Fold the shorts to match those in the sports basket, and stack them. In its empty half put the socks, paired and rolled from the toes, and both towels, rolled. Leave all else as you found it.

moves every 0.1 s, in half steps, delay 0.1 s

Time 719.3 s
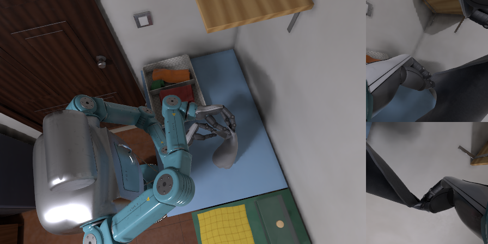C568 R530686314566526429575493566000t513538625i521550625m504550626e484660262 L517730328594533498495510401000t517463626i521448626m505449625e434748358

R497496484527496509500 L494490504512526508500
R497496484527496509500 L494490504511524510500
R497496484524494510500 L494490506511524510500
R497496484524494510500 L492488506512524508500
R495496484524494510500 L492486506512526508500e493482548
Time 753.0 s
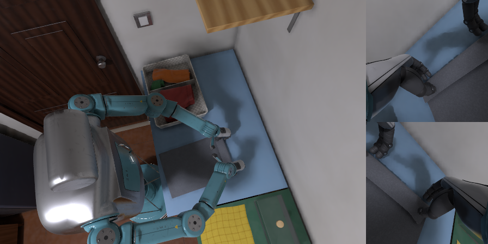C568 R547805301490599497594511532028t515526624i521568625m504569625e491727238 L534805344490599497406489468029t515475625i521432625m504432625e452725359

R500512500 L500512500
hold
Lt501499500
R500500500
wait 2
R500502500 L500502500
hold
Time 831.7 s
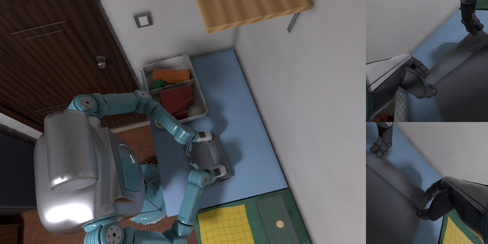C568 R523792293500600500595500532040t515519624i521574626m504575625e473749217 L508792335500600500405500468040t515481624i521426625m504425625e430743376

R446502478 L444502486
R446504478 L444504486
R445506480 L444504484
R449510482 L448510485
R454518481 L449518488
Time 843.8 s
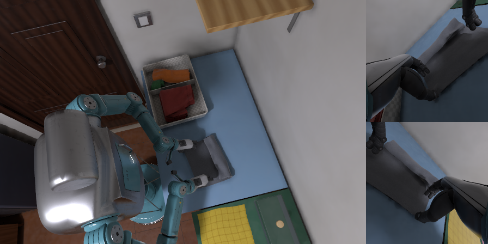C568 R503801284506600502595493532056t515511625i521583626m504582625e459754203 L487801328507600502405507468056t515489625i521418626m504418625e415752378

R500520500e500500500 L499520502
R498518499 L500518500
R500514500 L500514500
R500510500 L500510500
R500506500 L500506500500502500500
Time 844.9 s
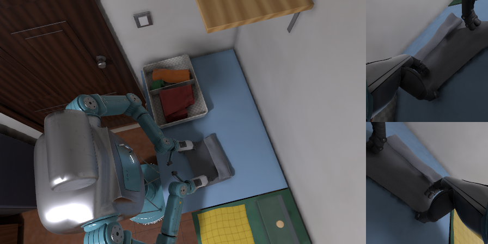C568 R503807284506600502595493532056t515511625i521583626m504582625e458755203 L486806328506600502405507469056t515489625i521418626m504418625e414753377

R500504500 L500508500
L500508500
R500502500
R502504501
L499508502
hold
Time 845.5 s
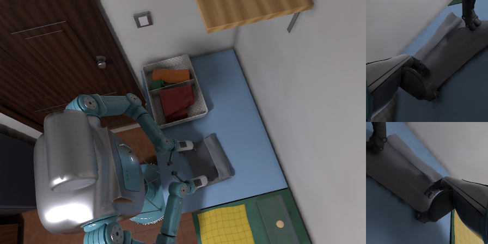C568 R503807284506600502595493532057t515511624i521583626m504582625e458755204 L487807328506600502405507469056t515489625i521418626m504418625e414753377

R500502500
hold
Rt500503500i500498500m500497500 Lt501497500i500502500m501503500
R498504499t500505500i500496500m500495500 L497508501t501495500i500504500m501505500
R496504499i500496500 L496506499
R496504499t500505500i500495500m500495500 L494506498i500505500m500505500
R496506499t500505500i500495500m500495500 L494506498t500495500i500506500m500505500
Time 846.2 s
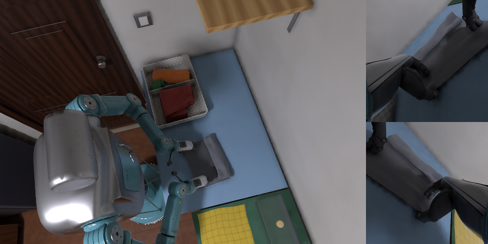C568 R503807284506600502595494532050t515513624i521579626m504578625e458755204 L486807328506600502405506469051t515487625i521421626m504422625e414753377

R496506499i500494500m500495500 L494508500i500506500m500505500
R497506497t501504500i500494500m500495500 L494506500t501495500i500506500m500505500
R497504497t501504500i500493500m500495500 L494506500i500507500m500505500
R495506496t501505500i500493499m500495500 L494508500t501495500i500507500m500505500
R495506496i500493499m500495500 L494508498i500507499m500505500
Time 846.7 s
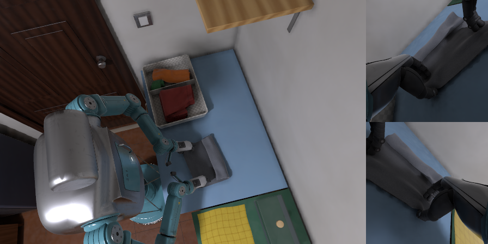C568 R501807283506600502595493532037t515518624i521570626m504570625e457755203 L485807328506600502405507469036t515482624i521431626m504430625e413753377

R495506496t501505500i500494500m500495500 L494506498t500495500i500507499m500505500
R494506498t500505500m500495500 L494506500t500495500i500507499m500505500
R494506498t500505500i500495500m500495500 L494506500t501495500i500505500m500505500
R494506498t500505500i500493500m500495500 L494508500t501495500i500504500m500505500
R495506496t501506500m500495500 L494506500t501495500i500504500m500505500
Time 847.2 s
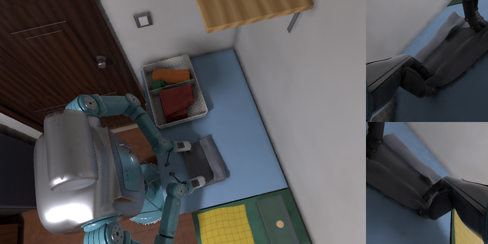C568 R500807283507600502594493532024t514523624i521562626m504563625e456755202 L483807327507600502405507469023t515476624i521439625m504437625e412754377

R495506496t501506500i500494500m500495500 L494508500t500494500i500505500m500505500
R495506496t501506500i500493499m500495500 L494508498t500494500i500505500m500505500
R495508496t500506500i500492499m500495500 L494508498t500494500i500505500m500505500
R495508496t500506500i500493499m500495500 L494508500t500493500i500506500m500505500
R492506498t500507499i500493499m500495500 L494506500t501493500i500506500m500505500
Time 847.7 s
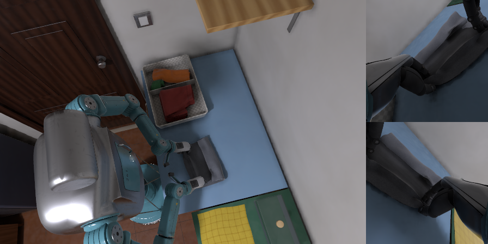C568 R499807282507600502594493532013t515529625i521556626m504557625e456755202 L482807327507600502405507469012t514471625i521445626m504443625e411754377

R492508498t500508499i500496499m500495500 L492508499t501493500i500506499m500505500
Rt500503499i500498499m500494499 Lt500492499i499507498m500505500
Rt500508498i500494498m500498499 Lt500495499i499503499m500506500
R497506497t501518494i499487495m500495497 L496508499t500497499m500506499
Rt502527490i498481492m500492495 Lt501486496i499510497m500504498
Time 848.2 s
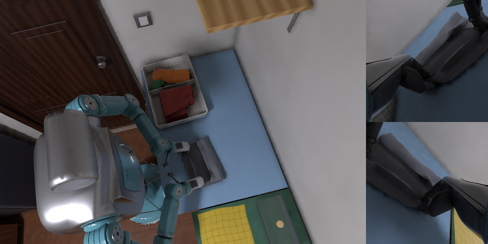C568 R499807282507600502594493532006t516532625i521552626m504554625e455755201 L482807327507600502405508469005t515468626i521448626m504449626e411754377

Rt502528489i498481492m500491496 Lt503476492i498516494m500506496
Lt504468487i498521490m501508494
R498508499
Rt502528489i498482492m501492496
hold
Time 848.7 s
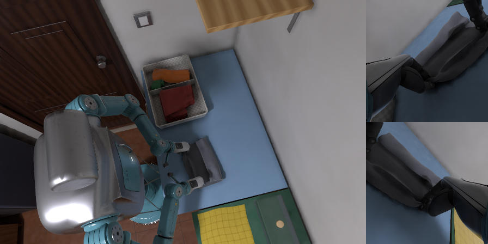C568 R498807282507600502594493532003t516533625i521550626m503551625e455755201 L482807327507600502405508469001t514465625i520448626m506450625e411754377

Rt502529488i498481491 Lm499508496
Rm501492496
R497506497
R497504497 L496504501
R496500499 L496500501
R495496496 L496496499
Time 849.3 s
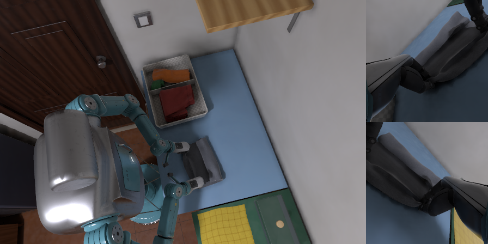C568 R498807282507600502595493532003t517533625i522550626m504551625e455755201 L481807327507600502405507469001t514465625i520448626m504450625e410754377

R495492496 L496490499
R497488497 L496486499
R496484499 L496486499500498500500
R496484499 L496486499
R496488499 L496486499
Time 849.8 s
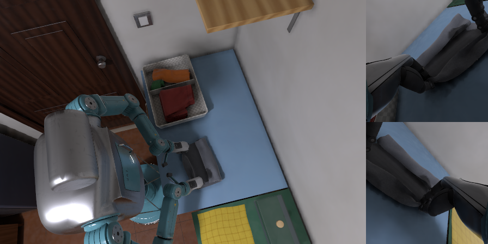C568 R497804281506600502595493532003t517533625i522550626m504551625e455755200 L480804326506600502405507468001t514465625i520448626m504450625e410754377

R498490499 L498488499
R499494497
R501496498 L500498500
hold
hold
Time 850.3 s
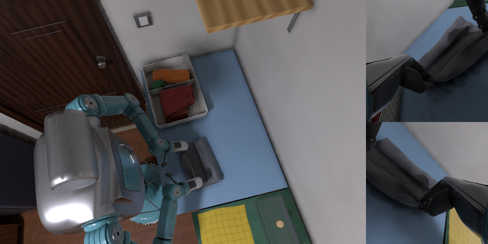C568 R497802281506600502595493532003t517533625i522550626m504551625e455755200 L480802326506600502405507468001t514465625i520448626m504450625e410754377

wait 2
R501494503499500502500 L502494501499500504500
R505488504498500506500 L506486502498500506500
R511480504498500508500 L513478506498500508500
R516474503499500510500 L517476507497500510500
R517474505498500512500 L518474508496500511500
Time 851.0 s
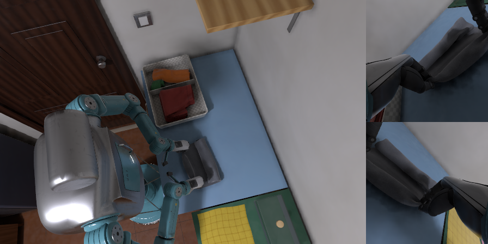C568 R498800282503600501595497532003t517533625i522550626m504551625e457754201 L481800327503600501405503468001t514465625i520448626m504450625e412753378

R521476507496500511500 L518476508496502511500
R523478507494502513500 L522476509496500513500
R525478508495502515500 L525478508495500517500
R527480509495500517500 L529480509495500517500e538480500
R529482509495498517500 L530484510495500517500e536478499
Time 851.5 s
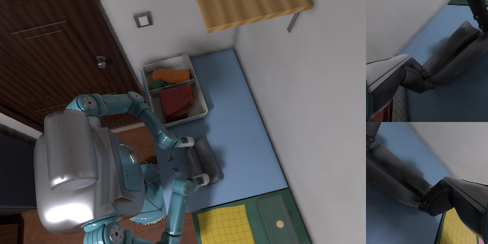C568 R503794283492600497595509531003t516533625i522550625m504551625e464752206 L486793329491600497406491468001t514466625i520448626m504450625e419750378

R529486509494500519500 L530486510495500517500
R530488510494500519500t502530488m501492496 L530490510494500519500
R532492510494500519500 L532492510494500519500
R534494511493500521500 L534494511493500521500
R534496511493500521500 L532496510493500521500
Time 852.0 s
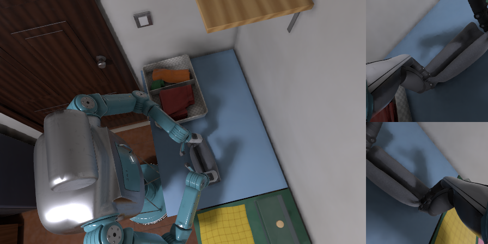C568 R510790286475596492592526530002t517533625i522550625m505550625e472749215 L494790331475596492409473469001t514466625i520449626m504450625e428745376

R534498511493500521500 L532498510493500521500
R532502510494500519500 L534500511494500519500
R532506510494500519500 L532506510494500519500
R532510510494500519500 L532510510494500519500
R532514510495500517500 L530514510494500519500
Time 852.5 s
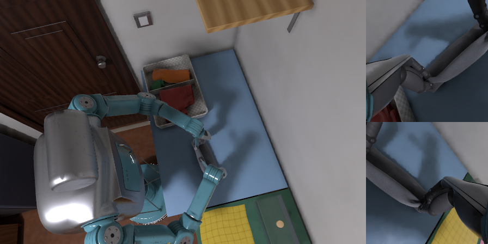C568 R519790288455588485584547528002t517532625i522549625m505550624e481742229 L502790334455588485416453472001t514466625i520449626m504450625e440738369

R530516510495500517500 L530518510495500517500
R527518509495500515500 L527520509495500515500
R525522508495500515500 L525522508496500513500
R523524507496500513500 L523522507496500513500
R519520506497500510500 L517520505496500511500
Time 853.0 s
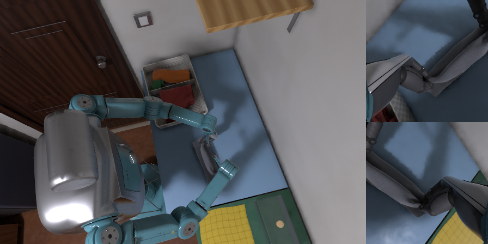C568 R525794291443580482576560525002t517532625i522549625m505550624e485736240 L509794336443580481424440474001t514466625i520449626m504451625e448732360

R514516502498500506500 L511516506498500506500
R506508500497500503500 L505510504499500502500
hold
R500500500
hold
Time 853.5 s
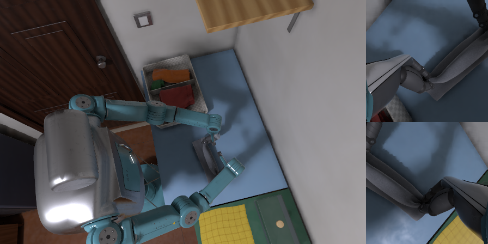C568 R527797291439576479572565524002t517532625i522549625m505550624e486731248 L511797337439576480428435476001t514466625i520449626m504451625e453726352

hold
R504500501501500496500 L504500501501500496500
R508502502503500490500 L508502502502500492500e496502520
R512504502506500487500 L511504504504500487500e493504527
R514506502507500483500 L515504505506498483500e489510528
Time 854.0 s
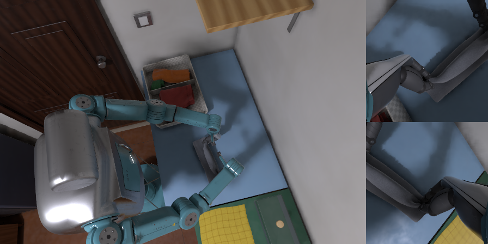C568 R529798292443580481576560525002t517532625i522549625m505550624e486733245 L513798338443580481424440475001t514466625i520449626m504451625e452727356

R516506503505500483500 L515508505505498483500
R513508504505500483500 L515510507505500485500
R513510504505500485500 L513512506505500485500
R513512504504500487500 L511512504504500487500
R510512503504500489500 L510512503504500489500
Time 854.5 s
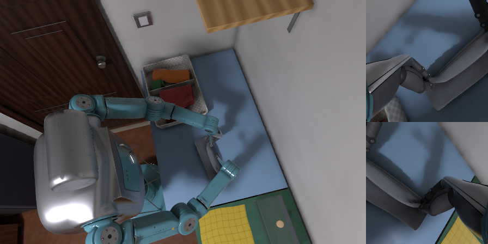C568 R533800293455588485584547528002t517533625i522549625m505550624e484736241 L517800339455588485417453472001t514466625i520449626m504450625e450730359

R508510502502500492500 L508508502502500492500
R504506501501500496500
L500502500501500498500
hold
hold
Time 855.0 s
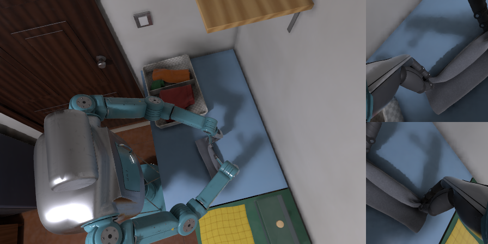C568 R534802294459590486585544528002t517533625i522549625m505550625e484737241 L518802339458590486415456471001t514466625i520449626m504450625e449731360

hold
Rt501527490i497485493m500495497 Lt504473490i499517493m500505497
Rt500515495i499497498m499503499 Lt502486495i500505497m500497499
Rt499500498i500512500m499513500 Lt501501498i501490499m500487500
Rt498494499i498514500m499513500 Lt501507500i501485500m500485501
Rt498492500i498515499m500513501 Lt501508500i500488498m500486501
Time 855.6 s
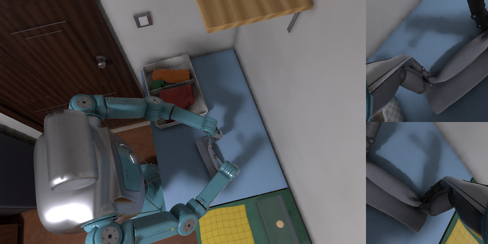C568 R534802293459590486585544528012t516533624i522558625m504561625e484737241 L518802339459590486415456471011t514467624i521443626m504440625e449731360

Rt498492501i498511500m500507501 Li500488499m500493501
Rt499497500i499504500m500503500 Lt500503500i500495500m500498500
Rt500501500 Li500498501
Rt500501500m500499500 Lt500499500
hold
L502500501i500501500
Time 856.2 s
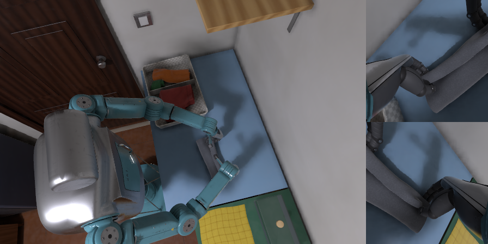C568 R534802293459590486585544528025t515527624i521567625m504567625e484737241 L518802339459590486415456471025t515473625i521433626m504433625e449731360

R502500501 L504500501
R504500501 L504500501
R506500502 L504500501
L504500501
hold
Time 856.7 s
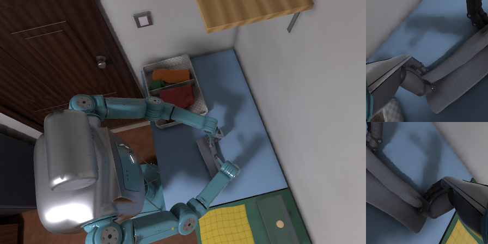C568 R535802294458590486585544528025t515527624i521567625m504566625e484736242 L519802340458590486415456471024t515472625i521434626m504433625e449730359

hold
hold
R504502501501500498500 L504500501501500498500
R508502502502500494500 L508502502501500496500
R511504504502500492500 L512506502502500492500
R513506504503500490500 L516506503503500490500
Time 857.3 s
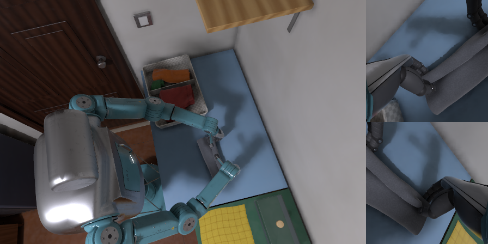C568 R536802294461591487586541529025t515527624i521567625m504566625e484737242 L520802340460591487414458471024t515472625i521434626m504433625e450730359

R515506505503500490500 L515506505503500490500
R517506505503498490500 L517506505504500489500
R517504505504498489500 L517506505504500489500
R515504505504500489500 L517506505504500489500
R515504505504502489500 L515504505504500489500
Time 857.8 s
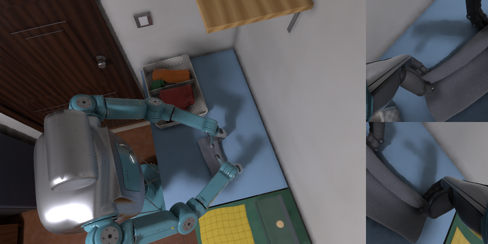C568 R541803296469595490589532531025t515527624i521567625m504566625e484737242 L525804341469595490410467470024t515472625i521434626m504433625e449731358

R517504505504500489500 L517504507504500489500
R515504505503500490500 L517504507503500490500
R515504505503500490500 L517504505503500490500
R513504504503500490500 L513502504503500490500
R510502503502500492500 L510500503502500492500
